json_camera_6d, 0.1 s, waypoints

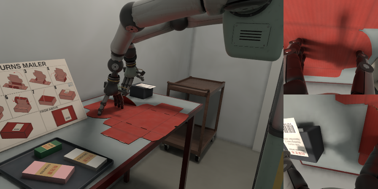R -49 -37 1316, 8 88 48, -55 44 -71, 126, tips 0 -103 125, 23 109 123, 0 107 125, -23 106 126. L -164 73 1115, -17 92 36, -55 22 -81, 126, tips 0 74 146, 23 -74 147, 0 -74 147, -23 -74 147. Base. Camera 407, 6 -96 -28
{"right": {"position": [-0.049, -0.037, 1.316], "rotation": [0.831, 0.201, -0.518, -0.550, 0.439, -0.711], "gripper": 0.126, "thumb": [0.000, -0.103, 0.125], "index": [0.023, 0.109, 0.123], "middle": [0.000, 0.107, 0.125], "ring": [-0.023, 0.106, 0.126]}, "left": {"position": [-0.164, 0.073, 1.115], "rotation": [0.817, 0.335, -0.469, -0.552, 0.217, -0.805], "gripper": 0.126, "thumb": [0.000, 0.074, 0.146], "index": [0.023, -0.074, 0.147], "middle": [0.000, -0.074, 0.147], "ring": [-0.023, -0.074, 0.147]}, "base": [0.000, 0.000, 0.000]}

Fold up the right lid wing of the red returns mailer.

{"right": {"position": [-0.059, -0.030, 1.305], "rotation": [0.832, 0.205, -0.515, -0.548, 0.448, -0.707], "gripper": 0.126, "thumb": [0.000, -0.102, 0.125], "index": [0.023, 0.109, 0.120], "middle": [0.000, 0.109, 0.121], "ring": [-0.023, 0.104, 0.126]}, "left": {"position": [-0.164, 0.083, 1.117], "rotation": [0.817, 0.338, -0.468, -0.552, 0.219, -0.805], "gripper": 0.117, "thumb": [0.000, 0.063, 0.149], "index": [0.023, -0.058, 0.152], "middle": [0.000, -0.074, 0.147], "ring": [-0.023, -0.074, 0.147]}, "base": [0.000, 0.000, 0.000]}
